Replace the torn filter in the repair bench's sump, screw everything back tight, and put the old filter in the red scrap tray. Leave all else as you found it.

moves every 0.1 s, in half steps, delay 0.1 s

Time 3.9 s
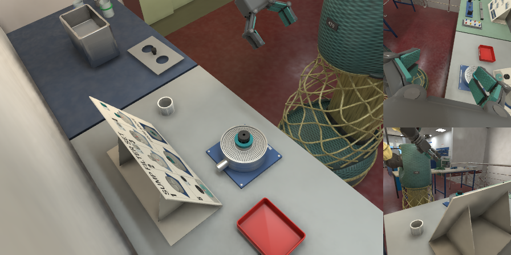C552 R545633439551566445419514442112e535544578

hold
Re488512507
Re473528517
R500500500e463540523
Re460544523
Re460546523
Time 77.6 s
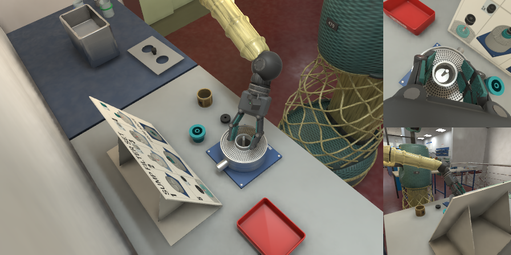C552 R519692392466576444414500551069e495620532

R500486500
R500466500e501482506
R486452511500502500500e499476522
R460450530500508500500e496472543
R434460546500512500500e494476558
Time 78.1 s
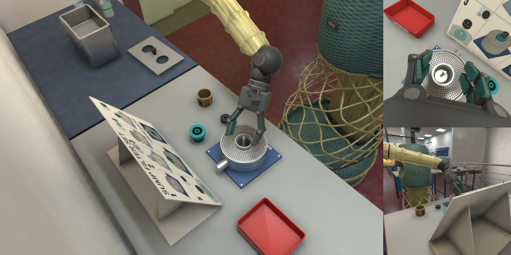C552 R518686392466575444414500552072e495617535

R417480556502514499500e492488566
R412498562502516499500e490502570
R410500563500516500500e491504569
R418510558500514500500e493508561
R427530550500514500500e495516548
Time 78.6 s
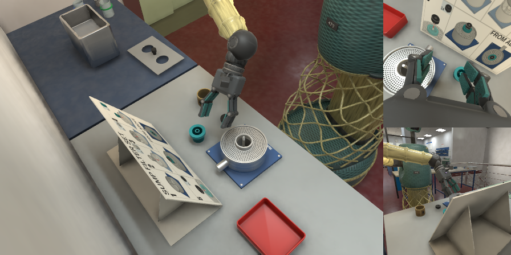C552 R496681408459576449422500562072e493615552

R447546536500510500500e495526529
R473546517e494530513
R493536504501502502500
R501522502
R502510499
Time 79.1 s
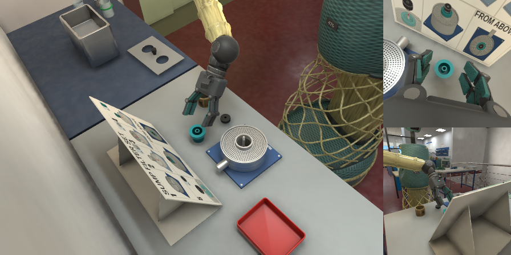C552 R484691416456576452427500568072e491620559

R500502500
R502502499
R502500499
hold
hold
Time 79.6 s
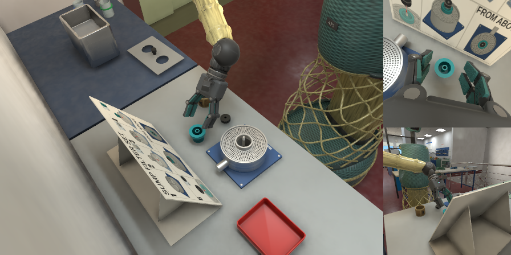C552 R484692416455576452427500568072e491621559

hold
R494516490
R486532481e497526483
R483538480
R486532485
R493520493
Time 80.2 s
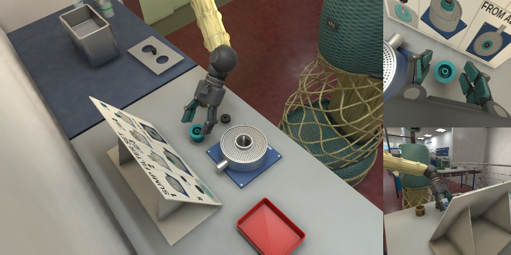C552 R482698413456576452427500568072e491625556

R498512497
R500506500
R500504500
hold
hold
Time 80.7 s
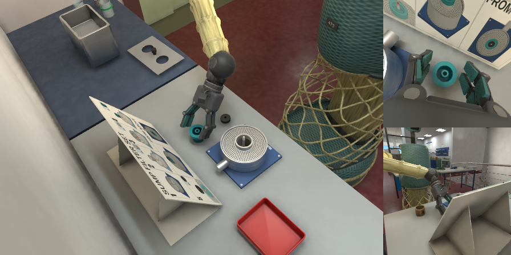C552 R481701412456576452427500568072e491626554

hold
R500498500500500500460
R500498500500500500460
R500500500500500500460
R502500499500500500460
R502500499500500500490
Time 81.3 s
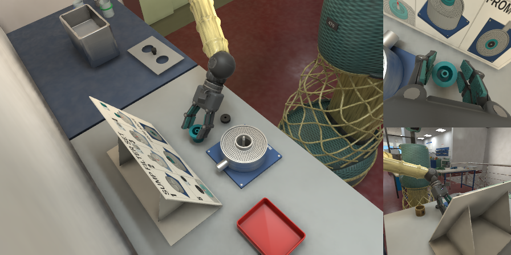C552 R481701412456576452427500568057e491626554

R500500500500500500490
R500490500500500500490
R502470499e501486506
R508444497e503474505
R515424493500498500500e506462501
R527414486500496500500e508450495
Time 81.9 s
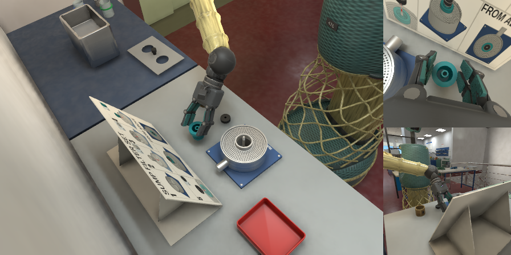C552 R481695411456576452427500568057e491623555

R541418479500494500500e510450486
R558426468500490500500e511456476
R570440461502488499500e511462465
R580454457502488499500e511470458
R586468453500486500500e511478453
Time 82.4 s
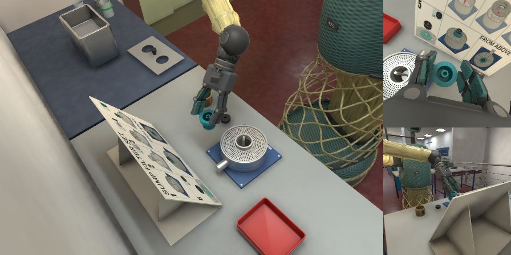C552 R494674405459576449422500563057e494611550

R585478454498486501500e511484453
R583484455498486501500e511486453
R569496464500488500500e508496460
R545508477500492500500
R523514488
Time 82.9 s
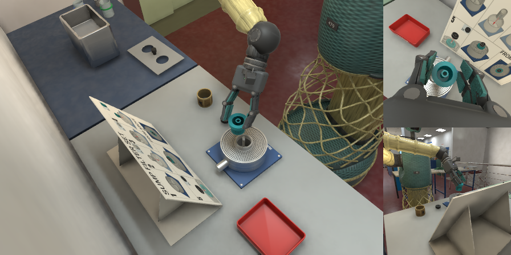C552 R516669393465576445415499553057e497606537

R510512496499498498500
R503508498
hold
hold
hold
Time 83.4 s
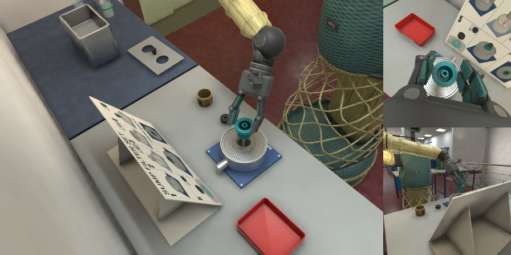C552 R519671391467576444414500551057e497608535

R500508500
R502516499
R501520497e497516495
R500520500e496518498
R500530500e497520495
R502538499e497520492
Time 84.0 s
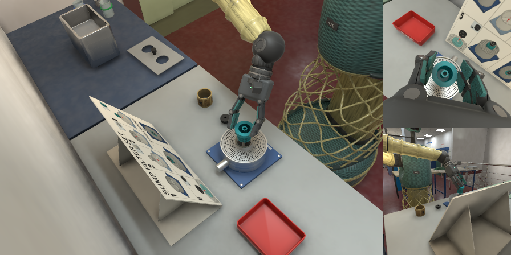C552 R519675391467576444414500551057e496610534

R502542499e496526493
R500542500e495526496
R500536500e497522495
R500526500e499518494
R502514499
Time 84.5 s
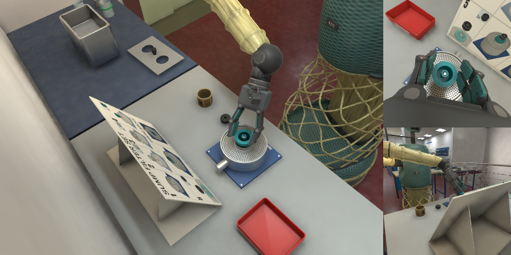C552 R519686391467576444414500551057e495616533

R502508499
hold
R500504500
hold
hold
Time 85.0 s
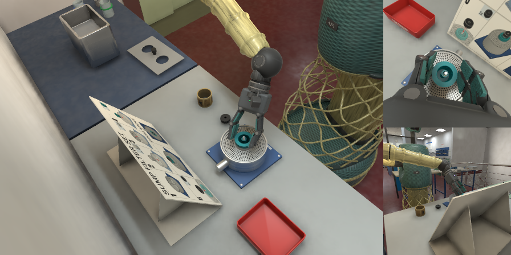C552 R519689391467576444414500551057e495618532

R500500500500500500515
hold
hold
hold
R501496502
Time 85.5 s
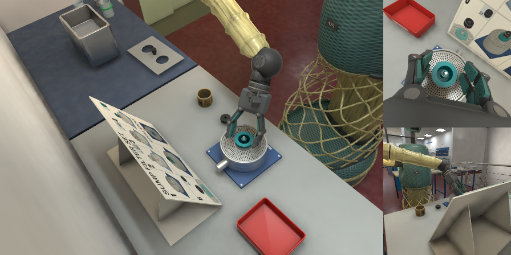C552 R519689391467576444414500551072e495618533

R499480503502500499500
R497464511505500497500e504472510
R487468543520500490500e500466531
R477484576535500481500e498466546
R469496595543500475500e497472549
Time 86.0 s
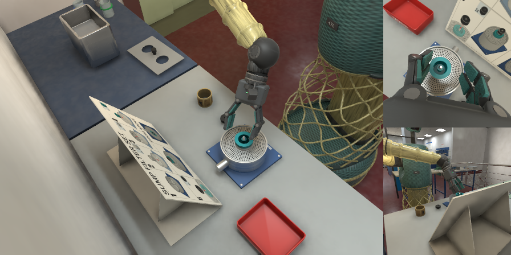C552 R517683398471583452414499551072e496613536

R470508599545500474500e497482544
R470520599545500474500e496496538
R472530595545498474500e494510525
R475546581540500477500e492522514
R481560564531500481500
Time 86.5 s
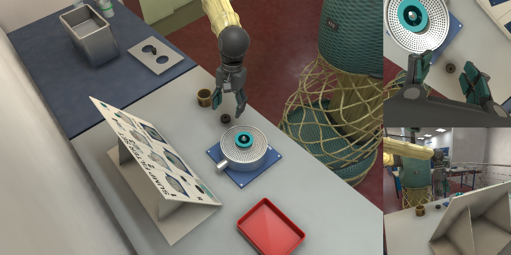C552 R509687424493599488414500550072e494610547

R488558538519500488500
R494544518510500496500
R500526504504500500500
R502514499
R500506500
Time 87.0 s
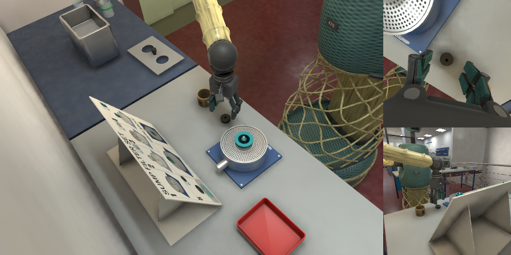C552 R507699431500600500414500550072e493615548

hold
hold
hold
R501520497500500500481e497516499
R501540497e496528493
R501546497e496528493
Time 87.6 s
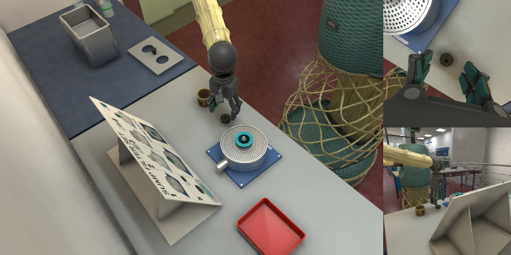C552 R507701431500600500414500550066e493617547

R501538497e497520495
R502526499e498516497
R502514499
hold
R500502500
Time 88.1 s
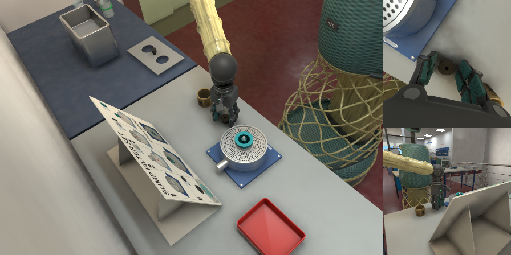C552 R507710430500600500414500550053e492622546

hold
hold
hold
R502500499500500500460
R502500499500500500460
R500500500500500500460
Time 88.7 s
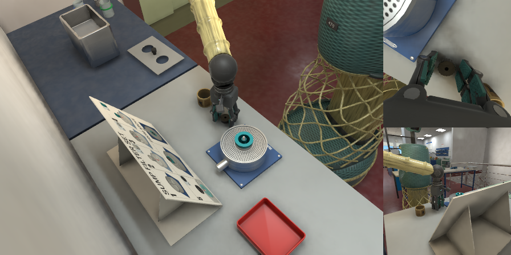C552 R507710430500600500414500550052e492622546

R500498500500500500463
hold
hold
R500490500
R500472500
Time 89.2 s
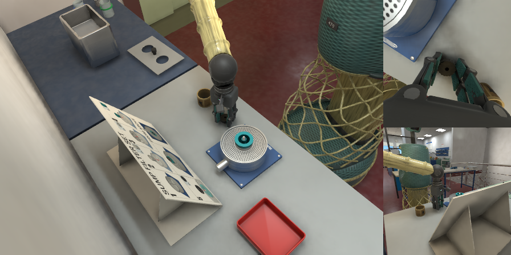C552 R507710430500600500414500550035e492622546

R504448495500498500500e504474502
R506426487500496500500e507466496
R510418475500492500500e510462482
R515418460500488500500e513460468
R519428443500482500500e515470448
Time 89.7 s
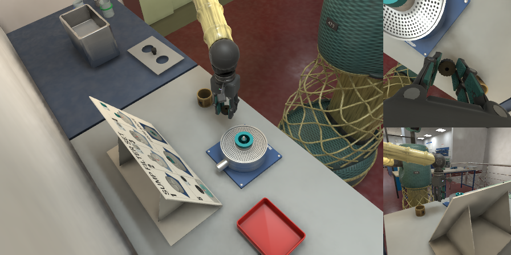C552 R509693426500600500411500546035e494615545

R524442429501478502500e517482433
R526458418501474502500e521488421
R530470413500472500500e524492414
R530478413500474500500e525500419
R529486418498474501500e526504420
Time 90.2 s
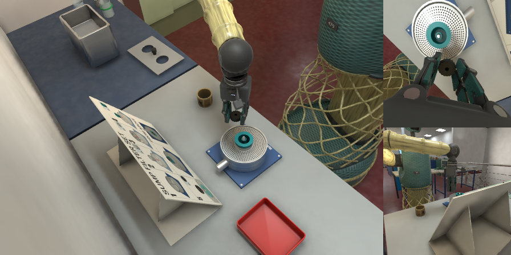C552 R516680405501600501403500525035e499609526

R523500434498480501500e521508440
R514510458498488501500e512514462
R506514480498494501500e504512483
R501510494
R500506500
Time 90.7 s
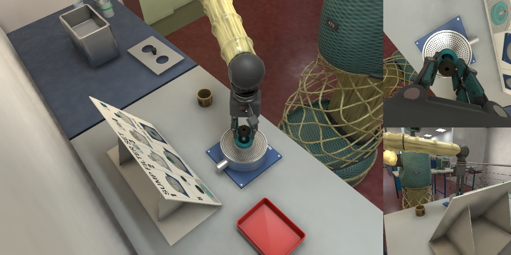C552 R520681393500600500401500512035e504612511

hold
hold
hold
R502506499
R501514497
R499516498
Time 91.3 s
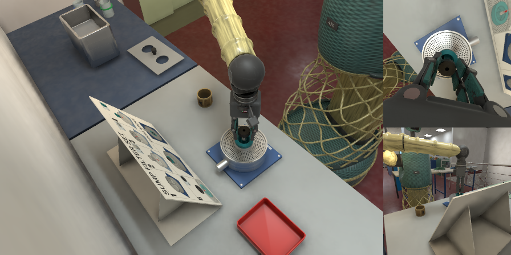C552 R520682393500600500401500512035e504612511

R500512500
R501508502
R500506500
R500504500
hold
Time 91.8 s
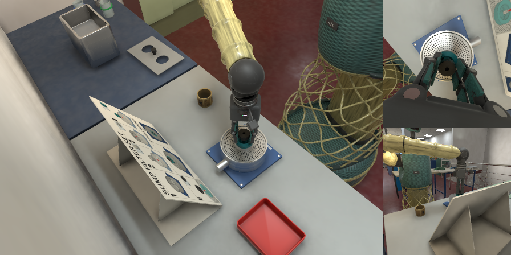C552 R520685392500600500401500512035e503613511

hold
R500502500500524500500e500502500
R500502500499552498500
R501502502499578498500e503488498
R501502502501596497500
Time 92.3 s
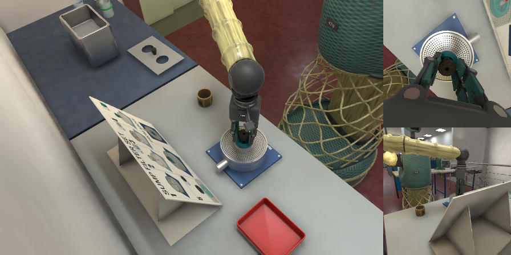C552 R520685392500600500405500530035e504613511

R501502502501602497500e506478499
R503502501499604498500
R503502501499606498500e508478497
R503502501499604498500
R502502499498606497500e509476499
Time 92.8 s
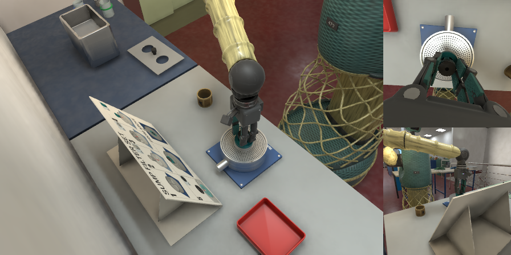C552 R519685393499600500468499595035e506606510

R502502499498606497500e508476497
R502502499499604498500e511474498
R502502499499604498500
R503502498499604498500e514470496
R503502498499604498500
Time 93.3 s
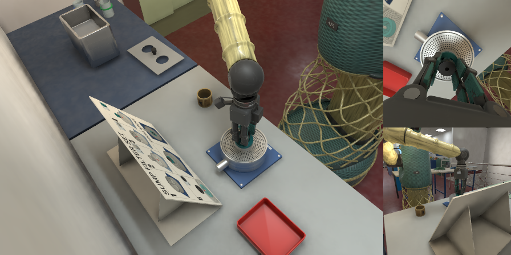C552 R519685393500600500562500578035e510598508

R503502498499604498500e518468491
R503502498500606500500e520468490
R502504496499608498500
R502504496499610498500e527462486
R502504496499608498500
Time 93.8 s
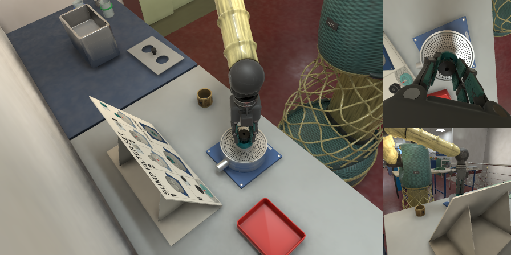C552 R519685393500600500599500490035e515588506

R501504497499608498500e532462483
R501504497501610497500
R501504497499610498500e535464481
R501504497499608498500
R501504497499608498500e542462476
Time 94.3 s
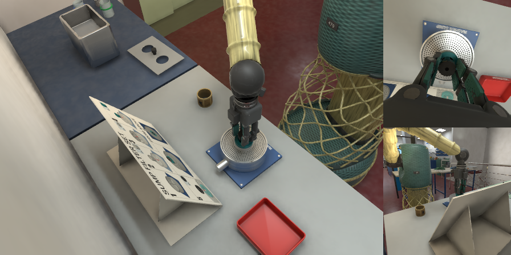C552 R520685393500600500542501409035e524577501

R502506499499610498500
R502506499500610500500e550462474
R502506499500604500500
R502506499500592500500e548472475
R502506499500570500500
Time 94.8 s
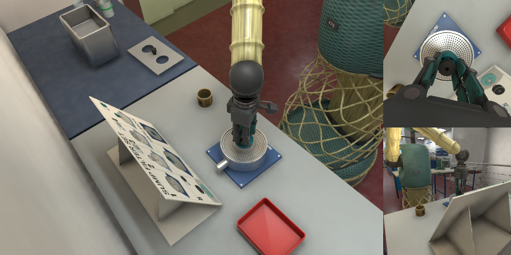C552 R519685393500600500445500417035e537566494

R502506499500534500500
hold
R501506502500500500500
hold
R500500500
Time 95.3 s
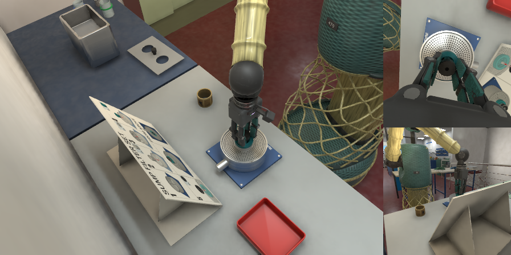C552 R519685392500600500421500439035e542564492

hold
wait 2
R500502500500474500515
R503506501500446500500
R502506499500418500500e454528524
R500500500498400501500
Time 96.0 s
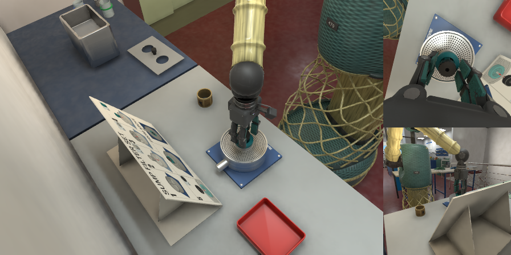C552 R520686393500600500441500419051e540565493

R498498501498394501500e446538531
R500500500500392500500
R500500500501390502500e449544525
R500500500501392502500
R500500500500392500500e459544521
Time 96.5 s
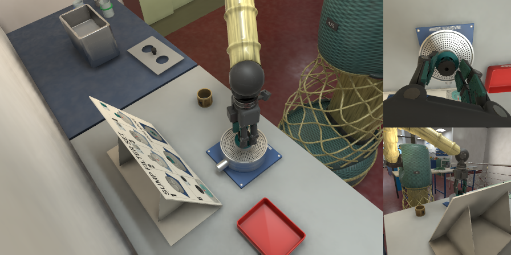C552 R520686392500600500538500407051e526575500

R500500500500392500500
R500500500498392501500e464544518
R502498499498392501500
R501500502500392500500e471542514
R500500500501392502500e472544512
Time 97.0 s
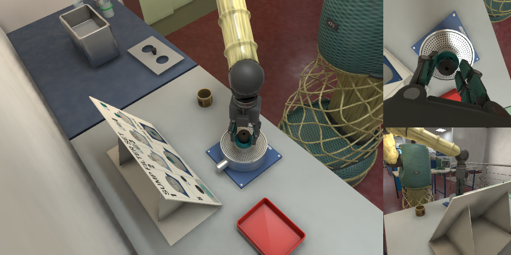C552 R520686393500600500600500495051e514589506

R500500500499394503500
R500500500498396501500e479536508
R502500499500396500500
R500500500501396502500e483536506
R500500500501396502500
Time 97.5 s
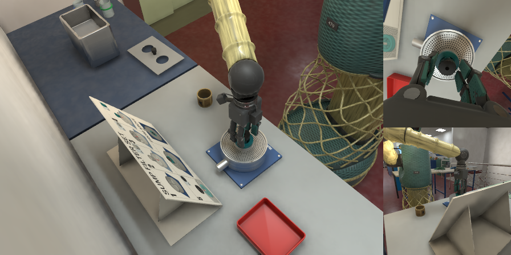C552 R520686392500600500566500575051e510597508

R500500500500396500500e485534507
R502500499498396501500
R500500500498398501500e487532506
R500498500501398502500
R500500500501396502500e490528504
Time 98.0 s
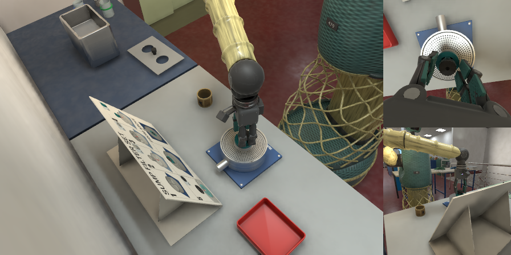C552 R520686393500600500474500597051e506606510

R502500499500396500500
R500502500500396500500e492526503
R500500500498400501500e492526503
R500500500498408501500
R500498500500432500500e496516500
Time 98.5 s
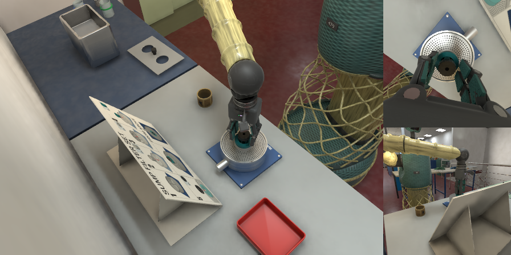C552 R519686392500600500406500534051e504613511

R503500501501466502500
hold
R500500500500500500500
hold
hold
